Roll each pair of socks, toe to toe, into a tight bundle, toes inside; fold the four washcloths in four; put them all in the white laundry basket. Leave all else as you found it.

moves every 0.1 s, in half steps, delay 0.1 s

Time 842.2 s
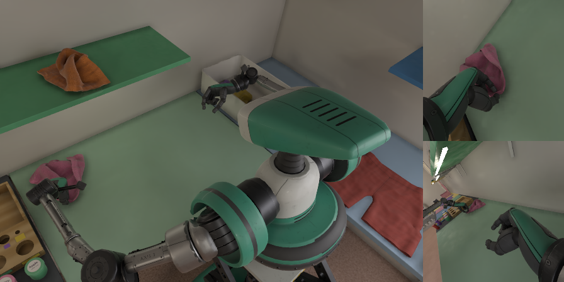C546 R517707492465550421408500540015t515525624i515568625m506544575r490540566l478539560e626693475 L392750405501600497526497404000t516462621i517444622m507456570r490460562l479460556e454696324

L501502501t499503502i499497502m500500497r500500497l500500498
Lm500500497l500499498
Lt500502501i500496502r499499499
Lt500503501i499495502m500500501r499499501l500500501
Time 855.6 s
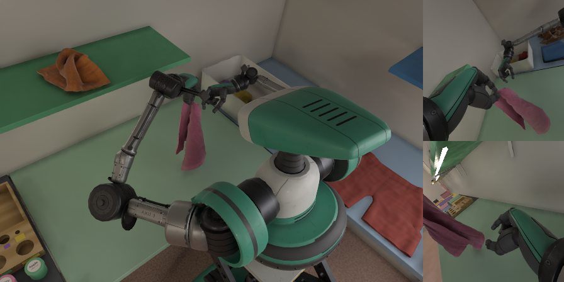C546 R517707492465550421408500540015t515525624i515568625m506544575r490540566l478539560e626693475 L497665451509596525468527409000t517460623i517443624m506455563r490457556l478458551e452680362

hold
hold
hold
hold
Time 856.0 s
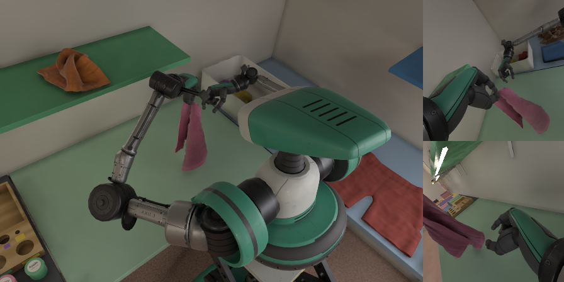C546 R517707492465550421408500540015t515525624i515568625m506544575r490540566l478539560e626693475 L497665451509596525468527409000t517460623i517443624m506455563r490457556l478458551e452680362

hold
hold
hold
hold
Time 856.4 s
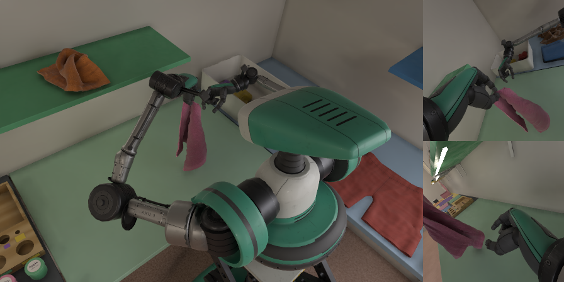C546 R517707492465550421408500540015t515525624i515568625m506544575r490540566l478539560e626693475 L497665451509596525468527409000t517460623i517443624m506455563r490457556l478458551e452680362

hold
hold
hold
hold
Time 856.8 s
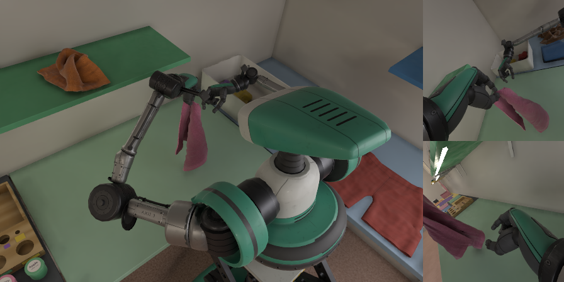C546 R517707492465550421408500540015t515525624i515568625m506544575r490540566l478539560e626693475 L497665451509596525468527409000t517460623i517443624m506455563r490457556l478458551e452680362

hold
hold
hold
hold
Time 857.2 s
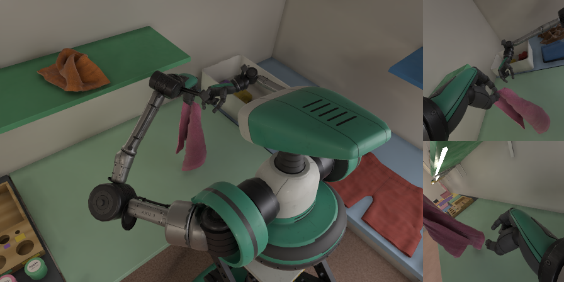C546 R517707492465550421408500540015t515525624i515568625m506544575r490540566l478539560e626693475 L497665451509596525468527409000t517460623i517443624m506455563r490457556l478458551e452680362

hold
hold
hold
hold
